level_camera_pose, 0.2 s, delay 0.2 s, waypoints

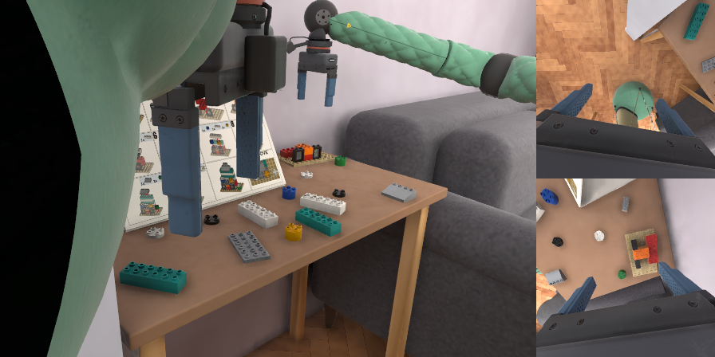R 132 178 1168, -2 100 0, -54 -1 84, 110. L -33 118 310, 0 100 0, 30 0 95, 110. Base. Camera 1113, 1 34 94, 100 -3 0
R533544542498600500446499584110 L492529327500600500530500595110 B500500500

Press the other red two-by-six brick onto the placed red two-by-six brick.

R535540527500600500448500585110 L492530327500600500530500595110
